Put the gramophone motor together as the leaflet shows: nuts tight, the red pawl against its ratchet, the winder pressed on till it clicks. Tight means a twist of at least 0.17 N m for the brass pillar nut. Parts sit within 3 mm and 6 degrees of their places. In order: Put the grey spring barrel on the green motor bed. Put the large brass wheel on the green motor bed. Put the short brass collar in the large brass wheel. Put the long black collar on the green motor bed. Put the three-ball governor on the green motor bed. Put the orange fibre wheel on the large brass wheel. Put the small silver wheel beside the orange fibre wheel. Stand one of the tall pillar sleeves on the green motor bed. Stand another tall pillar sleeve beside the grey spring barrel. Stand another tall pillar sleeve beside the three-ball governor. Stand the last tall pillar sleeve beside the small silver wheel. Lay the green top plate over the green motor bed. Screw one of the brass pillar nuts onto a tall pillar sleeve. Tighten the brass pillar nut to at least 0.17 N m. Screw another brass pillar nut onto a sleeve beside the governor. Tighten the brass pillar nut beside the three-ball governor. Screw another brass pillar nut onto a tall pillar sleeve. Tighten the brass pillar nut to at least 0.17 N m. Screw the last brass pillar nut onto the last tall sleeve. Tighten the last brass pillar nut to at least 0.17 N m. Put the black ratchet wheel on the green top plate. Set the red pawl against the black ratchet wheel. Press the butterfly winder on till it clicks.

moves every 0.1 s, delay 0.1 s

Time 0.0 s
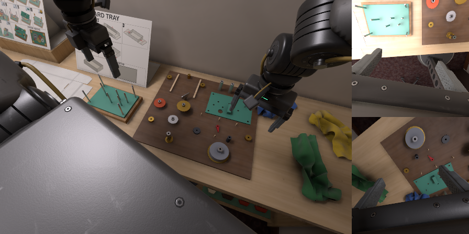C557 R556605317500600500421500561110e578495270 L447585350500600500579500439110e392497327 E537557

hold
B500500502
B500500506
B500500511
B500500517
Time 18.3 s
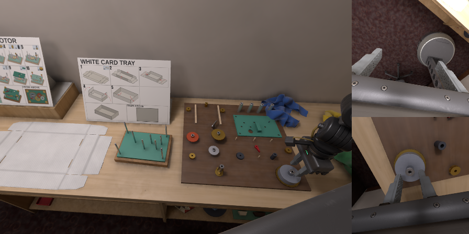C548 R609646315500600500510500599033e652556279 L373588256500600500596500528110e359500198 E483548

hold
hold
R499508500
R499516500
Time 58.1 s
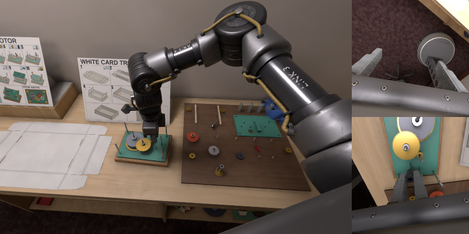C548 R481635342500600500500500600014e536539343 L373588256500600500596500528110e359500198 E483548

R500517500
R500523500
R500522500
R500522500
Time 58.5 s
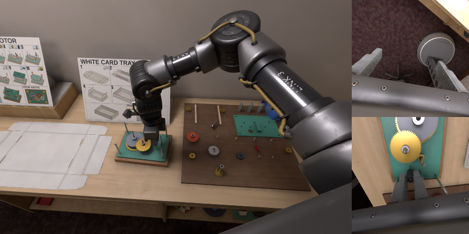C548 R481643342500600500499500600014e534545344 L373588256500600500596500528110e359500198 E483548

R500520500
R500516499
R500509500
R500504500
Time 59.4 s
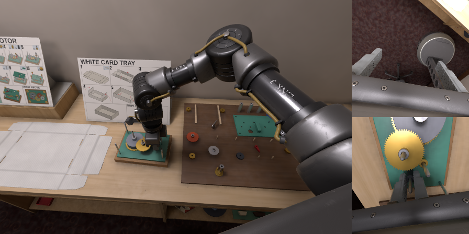C548 R481650342500600500500500600026e533550344 L373588256500600500596500528110e359500198 E483548

hold
R501494499
R501485499
R500474500
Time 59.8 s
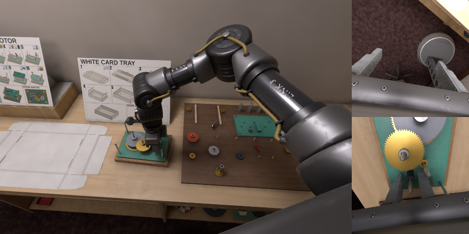C548 R481648342500600500500500600029e534548344 L373588256500600500596500528110e359500198 E483548

R500465500
R500464500
R501468500
R516477494499492501500e520479502
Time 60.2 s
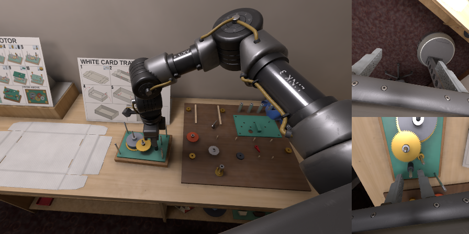C548 R481635342500600500500500600029e536539343 L373588256500600500596500528110e359500198 E483548

R544485485499479504500e549481507
R562492479499471506500
R562496478498471506500
R557500479497472505500
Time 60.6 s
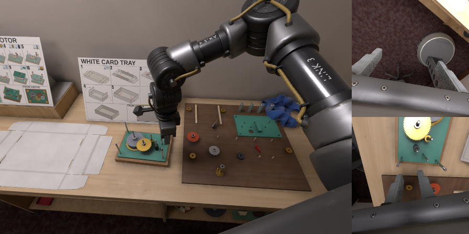C548 R498629336494600499471500596029e559533346 L373588256500600500596500528110e359500198 E483548

R553503480497473504500
R551505480497474504500
R553508480497474504500
R553511480496475504500
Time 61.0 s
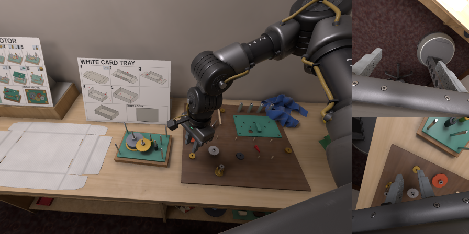C548 R520630327490599492437500578029e584536343 L373588256500600500596500528110e359500198 E483548

R553514480496475503500e551513485
R545516483496478502500e542513486
R533518487497484501500e529515489
R520518492498490500500e517515494
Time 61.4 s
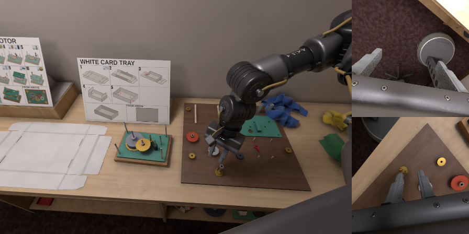C548 R539636320489598484416499554029e602542338 L372588256500600500596500528110e358500198 E483548

R510516497499495500500e506512498
R503510500e500505501
R501505500e499501501
Re499502500
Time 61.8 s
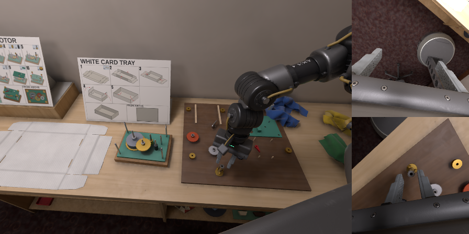C548 R543642318490598482412500548029e603545337 L373588256500600500596500528110e359500198 E483548

hold
hold
R500507500
R500515501
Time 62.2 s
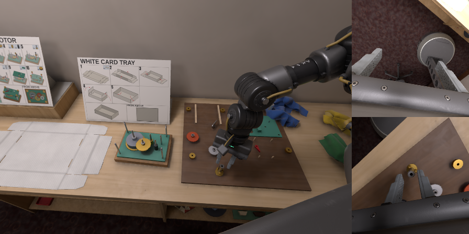C548 R543642318490598482412500548029e604545337 L373587256500600500596500528110e359500198 E483548

R500518501
R500514500
R500508500
hold
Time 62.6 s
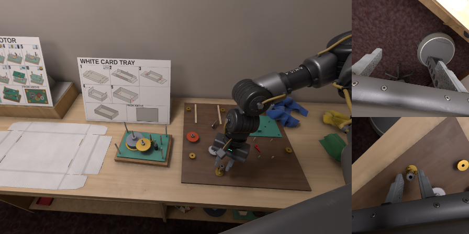C548 R543648318490598482412500548029e603550338 L373587256500600500596500528110e359500198 E483548

hold
hold
hold
R500500500500500500471
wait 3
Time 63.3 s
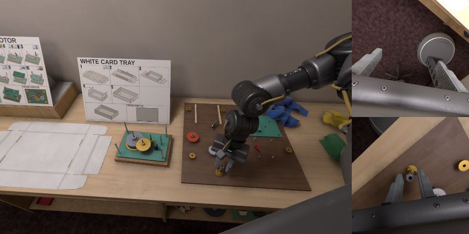C548 R543648319490598482412500548023e603550338 L373587256500600500596500528110e359500198 E483548

hold
hold
R500495500
R499486500
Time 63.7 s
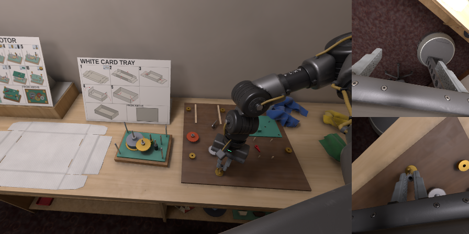C548 R543648319490598482412500548014e603549338 L373587256500600500596500528110e359500198 E483548

R491475504500503500500
R476467512500508500500
R462465518500513500500e472472509
R453467523500516500500
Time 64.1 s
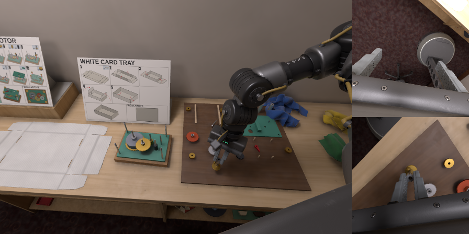C548 R534636323488598483418500557014e597541340 L372587256500600500596500528110e358500198 E483548

R449472525500517500500
R447476526500517500500
R447480526500517500500
R447483526500518500500
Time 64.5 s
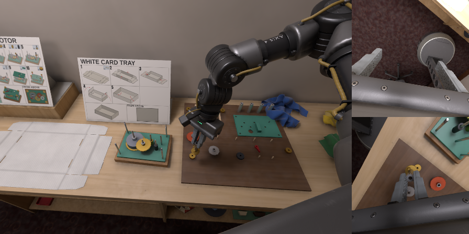C548 R514626333485598486434501575014e581534344 L373588256500600500596500528110e359500198 E483548

R447485526500518501500
R446488526500518501500e456494503
R452493524500516500500
R461498519501513500500
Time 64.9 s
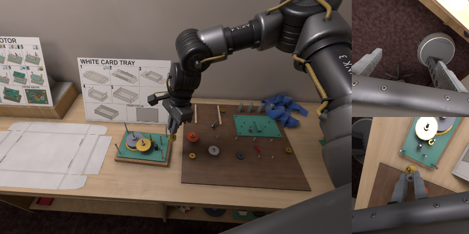C548 R492621344482598489454501589014e563532345 L373588256500600500596500528110e359500198 E483548

R474503513501509501500
R489507506
R498507503
R501505500500500500500
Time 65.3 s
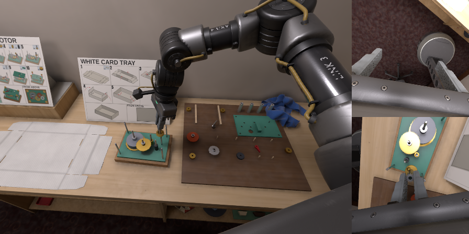C548 R485623348481598492461500592014e557534346 L373588256500600500596500528110e359500198 E483548

hold
hold
hold
hold
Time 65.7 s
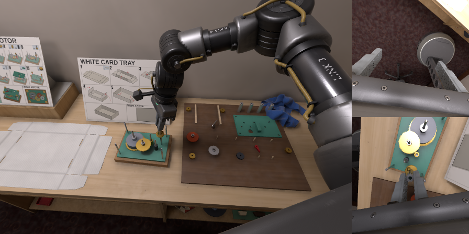C548 R485624348481598491462501592014e556534346 L373588256500600500596500528110e359500198 E483548

hold
R501500500
R500502500
R500504500
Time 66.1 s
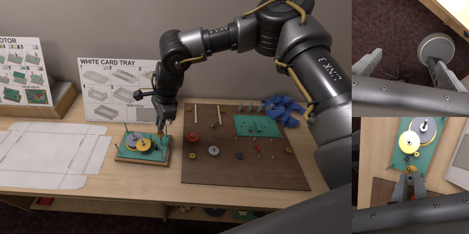C548 R485624348481598491461501592014e556535346 L373588256500600500596500528110e359500198 E483548

R500505500
R500504500
R500503500
R500502500
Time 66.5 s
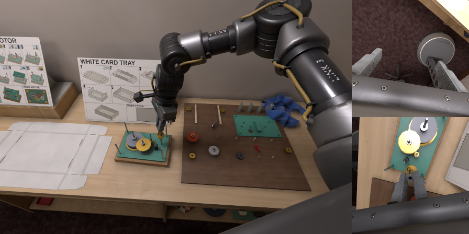C548 R485626347481598491461501592014e556536346 L373588256500600500596500528110e359500198 E483548

R500503500
R500504500
R500503500
hold
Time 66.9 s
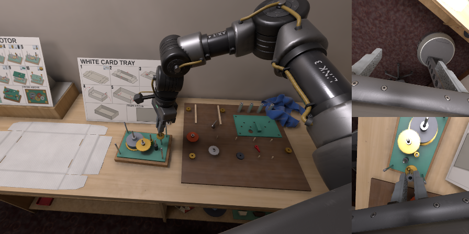C548 R485627348481598491461501592014e556537346 L373588256500600500596500528110e359500198 E483548

hold
R500509500
R500518500
R500523499
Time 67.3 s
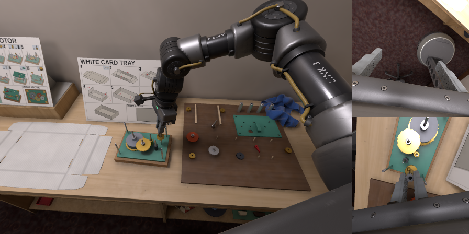C548 R485631348481598491461501592014e555539347 L373588256500600500596500528110e359500198 E483548

R500522499
R500522500
R500520500
R500515499
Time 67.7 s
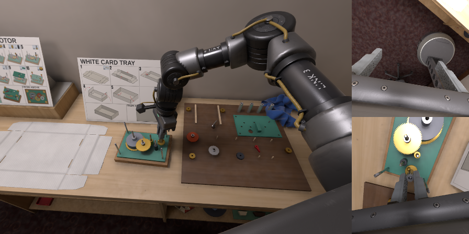C548 R485640348481598491461501592014e554546347 L373588256500600500596500528110e359500198 E483548

R500509499
R500504500
hold
hold
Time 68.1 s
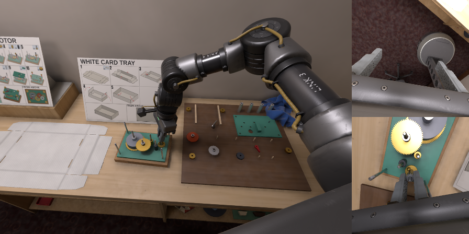C548 R485642348481598491461501592014e554547347 L373588256500600500596500528110e359500198 E483548

R500500500500500500514
hold
hold
hold
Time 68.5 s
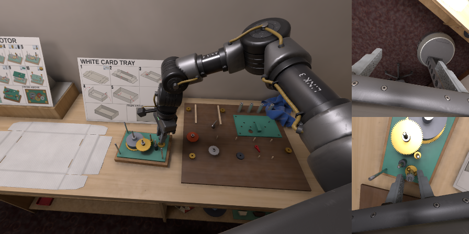C548 R485642348481598491461500592028e554547347 L373588256500600500596500528110e359500198 E483548

R501496499
R501488500
R505479502501502499500
R513472504501505498500
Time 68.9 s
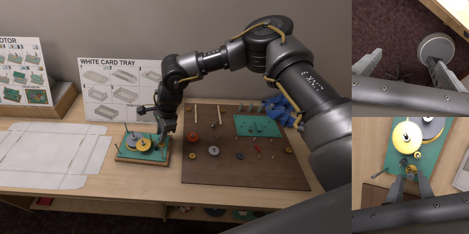C548 R486638348481598492462500593028e555544347 L373588256500600500596500528110e359500198 E483548

R526475509502508496500
R540485514502512493500
R548499517502515492500e525491499
R550510518502516491500e523497499
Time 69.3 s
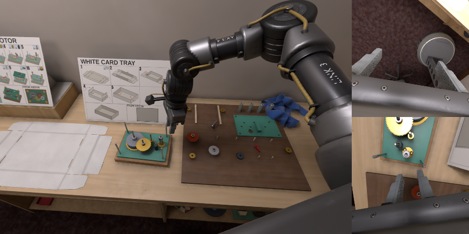C548 R500632353488599497477500597028e564538347 L373588256500600500596500528110e359500198 E483548

R548519516501514491500e520506500
R543526515501513492500e515512500
R533529511501510494500
R520528506501506496500
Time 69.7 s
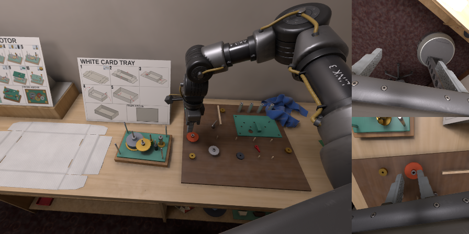C548 R518640358499600500496500600028e571541347 L373587256500600500596500528110e359499198 E483548

R509523503
R503517501500501499500
R500510500
hold
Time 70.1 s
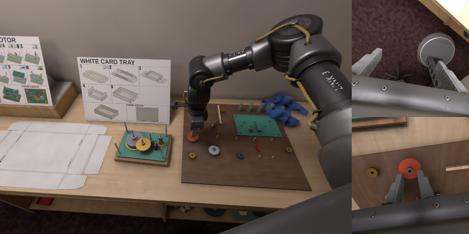C548 R520648359500600500498500600028e570546347 L373587256500600500596500528110e359499198 E483548

hold
hold
R500507499
R500515499500499501500
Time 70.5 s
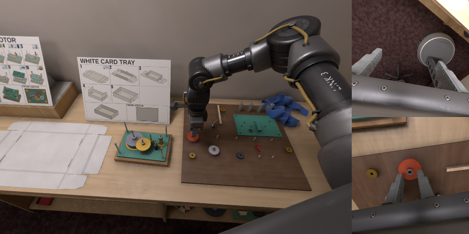C548 R520649359500600500498500600028e570547347 L373587256500600500596500528110e359499198 E483548

R500517499
R500513500
R500507500
hold
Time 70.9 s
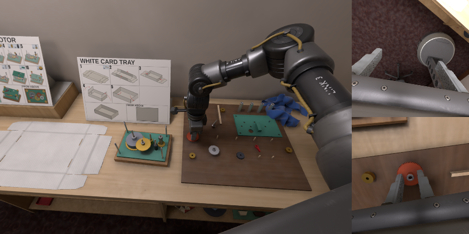C548 R520654359500600500497500600028e570551347 L373587256500600500596500528110e359499198 E483548

R500500500
hold
hold
R500500500500500500472
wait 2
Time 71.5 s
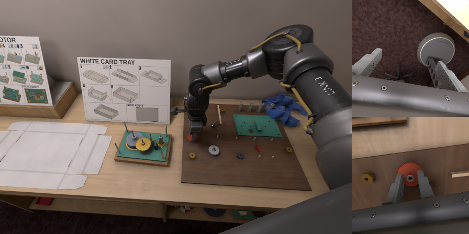C548 R520655359500600500497500600021e570551347 L373587256500600500596500528110e359499198 E483548

hold
hold
hold
R500494500
R500485500
